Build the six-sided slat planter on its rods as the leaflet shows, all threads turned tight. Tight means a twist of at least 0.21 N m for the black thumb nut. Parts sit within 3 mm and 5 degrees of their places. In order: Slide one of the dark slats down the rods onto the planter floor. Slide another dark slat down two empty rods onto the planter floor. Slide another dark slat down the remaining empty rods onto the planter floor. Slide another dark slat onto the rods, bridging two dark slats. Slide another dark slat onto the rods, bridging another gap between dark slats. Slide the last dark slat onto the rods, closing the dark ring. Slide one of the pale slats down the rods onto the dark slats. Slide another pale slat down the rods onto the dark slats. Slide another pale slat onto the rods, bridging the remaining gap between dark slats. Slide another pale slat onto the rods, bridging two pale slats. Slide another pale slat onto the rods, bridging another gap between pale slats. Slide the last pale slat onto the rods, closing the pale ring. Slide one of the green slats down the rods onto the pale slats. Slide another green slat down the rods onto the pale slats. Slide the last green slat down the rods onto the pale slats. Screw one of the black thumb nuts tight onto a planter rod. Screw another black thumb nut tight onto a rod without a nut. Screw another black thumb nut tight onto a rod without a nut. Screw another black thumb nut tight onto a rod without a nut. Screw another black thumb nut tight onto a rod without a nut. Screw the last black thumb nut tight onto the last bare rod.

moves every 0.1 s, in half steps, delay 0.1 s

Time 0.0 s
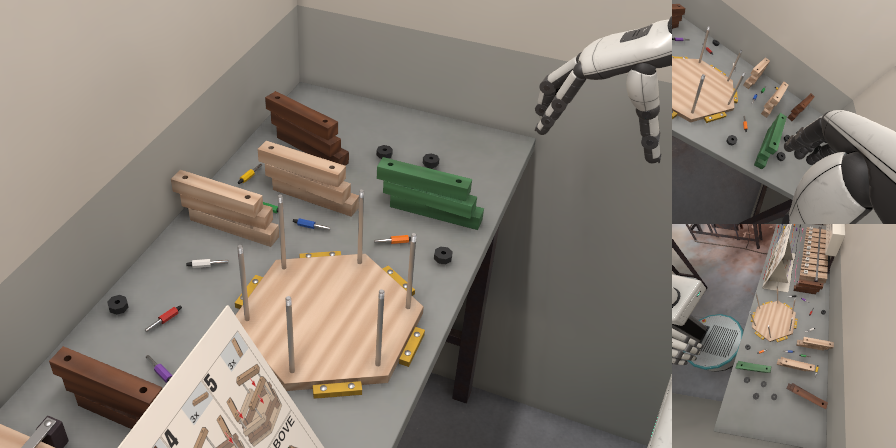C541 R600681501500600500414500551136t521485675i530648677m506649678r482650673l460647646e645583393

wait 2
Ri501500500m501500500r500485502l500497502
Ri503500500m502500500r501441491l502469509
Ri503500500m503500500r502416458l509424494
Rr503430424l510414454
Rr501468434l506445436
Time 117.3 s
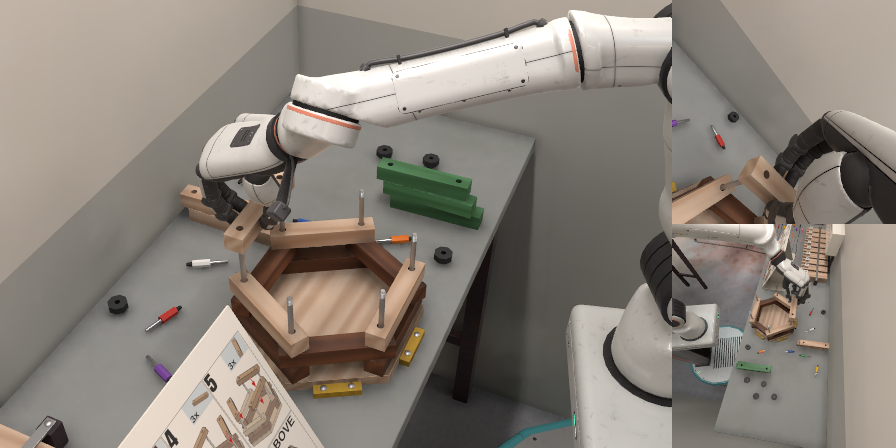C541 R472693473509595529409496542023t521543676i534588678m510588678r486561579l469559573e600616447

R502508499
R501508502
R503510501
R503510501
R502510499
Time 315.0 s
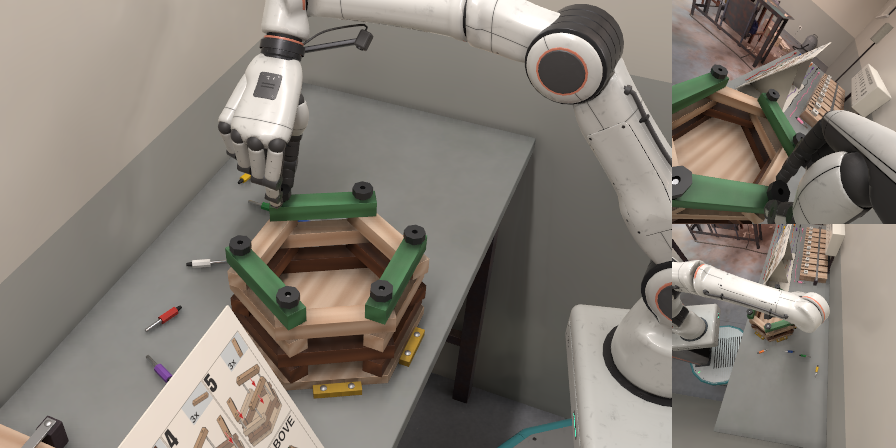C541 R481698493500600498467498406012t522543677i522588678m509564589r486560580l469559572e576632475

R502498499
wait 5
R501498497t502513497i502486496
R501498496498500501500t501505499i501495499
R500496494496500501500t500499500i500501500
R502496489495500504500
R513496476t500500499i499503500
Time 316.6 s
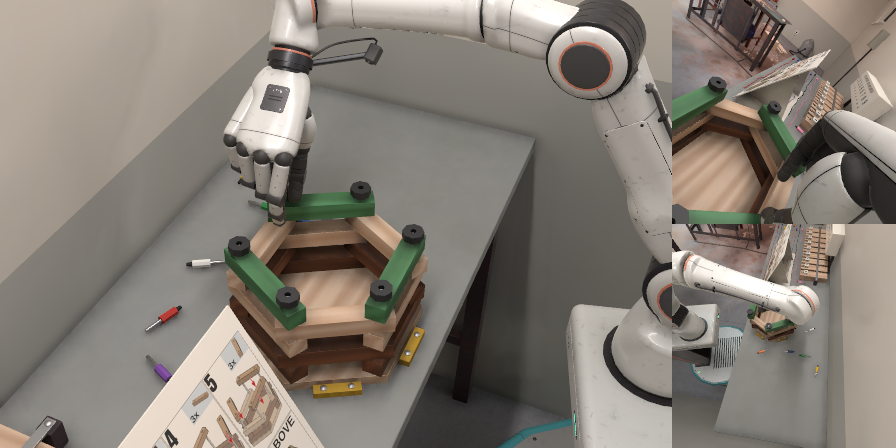C541 R483698482498600495467495406024t524534677i522595678m509562593r486560583l469557575e581628471

R453498506t495505499m500497506l500500502
R460500532t491501500m500497506r500499507l501500502
R484502549t491495501m499500503l501500502
R508504552t493490502m499501503
R530502542t497486502l500500503
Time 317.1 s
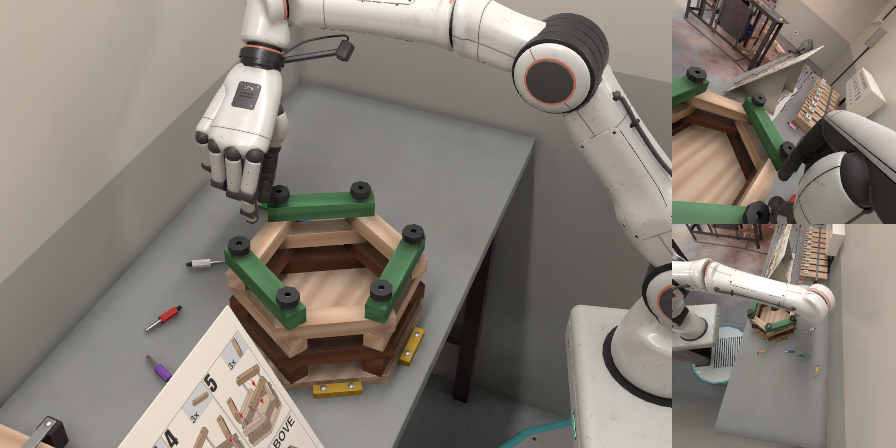C541 R474697487498600495467495406008t518548674i521596678m509560602r486557593l470556581e572634474

R544502522500500500500t502486502m500501502
R549500499t506490502m500501502
R541498479t508496501l501500501
R522498462t506500501m500501502
R504498454t504503500
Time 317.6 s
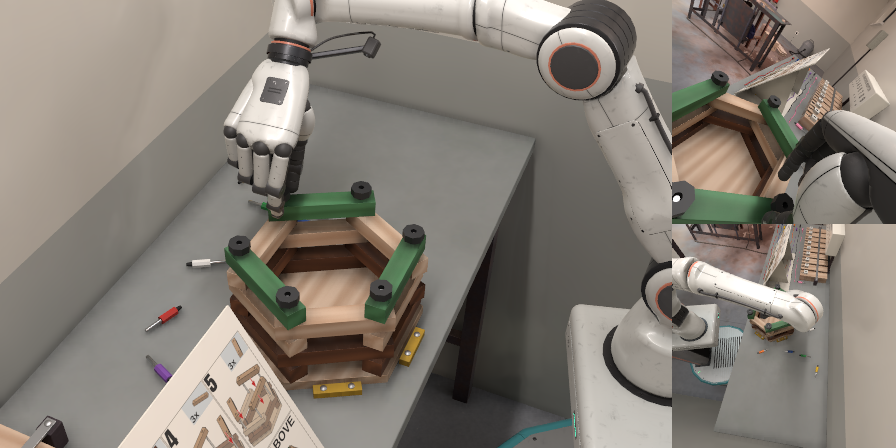C541 R484698488498600495467494406027t520530677i522596678m509561604r486558593l470556584e579629473

R481498460t502506500m500501501l500500501
R462498471t500508499
R454498498t496509499
R455500523t491507499
R474502546t488500499
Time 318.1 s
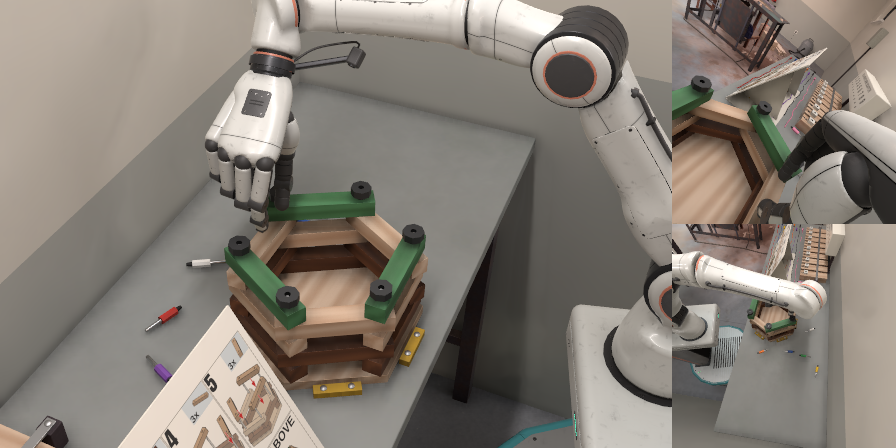C541 R476697481499600495467495406015t529543676i521596678m509561605r486558593l470556585e576630471

R499504556t490494500
R526502548t494489501
R543502529t499487503
R549500506t505488503
R544498486t508493502
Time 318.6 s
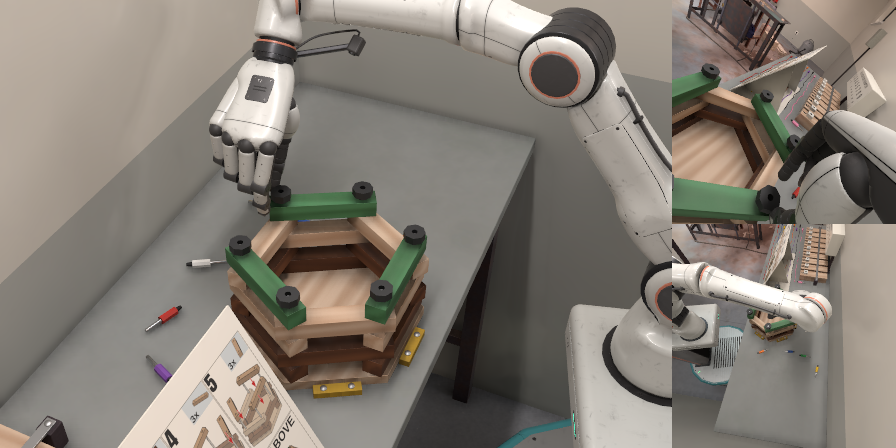C541 R479698491498600495467494406021t512536676i521596678m509561605r486558593l470556585e574633476

R530498466t509498501
R511498455t508503500
R487498458t504507499
R468498465t502509499
R455500489t497511499
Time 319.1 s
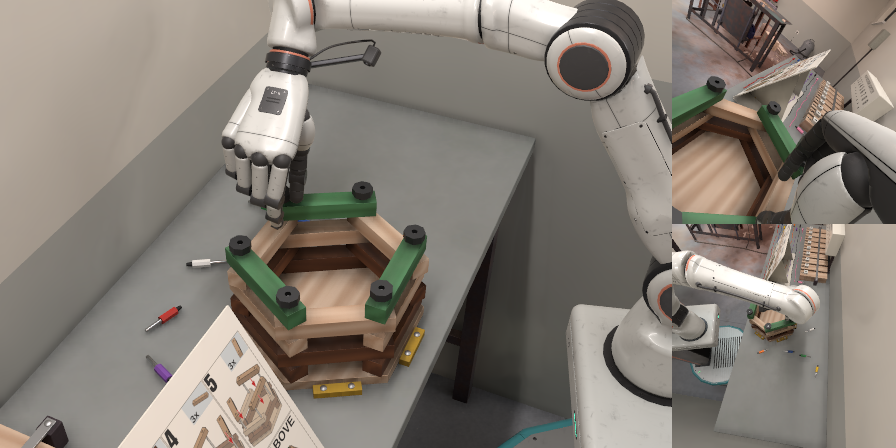C541 R482698482499600495467495406028t527529678i522596678m509561605r486558593l470556585e580628471

R454500513t493509499
R468502540t490503499
R490502553t490496500
R517502551t492491501
R538502539t496486503
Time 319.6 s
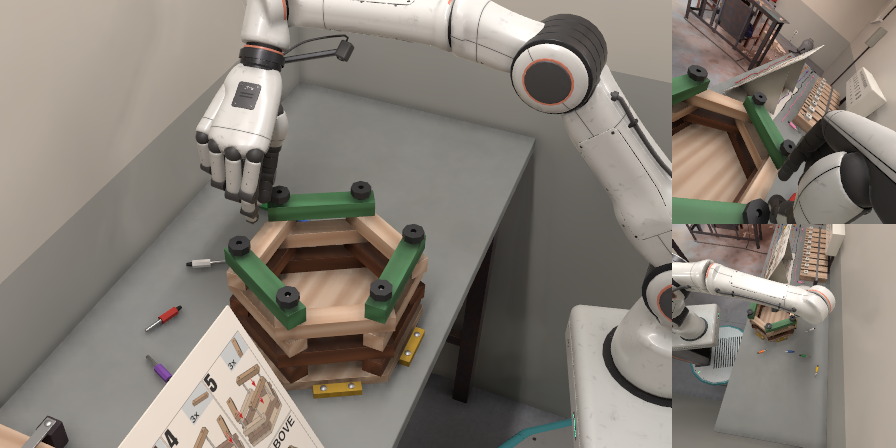C541 R474698487499600495467495406008t519549674i521596678m509561605r486558593l470556585e572635474

R549502516t502484503
R549502493t508487503
R536500470t510494502
R522498462t509501501
R519498476t506505500
